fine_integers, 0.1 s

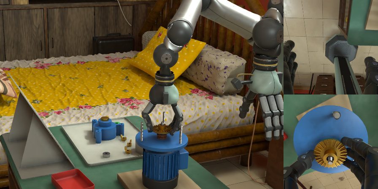R 580 -100 220, 0 -1 -100, -95 31 -1, 54, tips 0 -37 145, 23 27 146, 0 34 147, -23 28 146. L 449 213 338, 0 0 -100, 0 -100 0, 126, tips 0 76 145, 23 -74 147, 0 -74 147, -23 -74 147. Base. Camera 1162 1165 781, -36 -88 -31, -93 37 2
57959,-10048,21957,18485,-25380,122,5397,0,-3729,14499,2303,2736,14613,0,3438,14670,-2303,2798,14628,44868,21347,33824,31409,10,-51,12610,0,7573,14487,2303,-7403,14656,0,-7403,14656,-2303,-7404,14656,0,0,0

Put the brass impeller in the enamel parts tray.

57942,-10011,22478,18483,-25377,116,3781,0,-2243,14214,2303,2176,14451,0,2432,14489,-2303,2127,14461,44871,21344,33828,31410,10,-45,12610,0,7573,14486,2303,-7403,14656,0,-7403,14656,-2303,-7404,14655,13,13,1
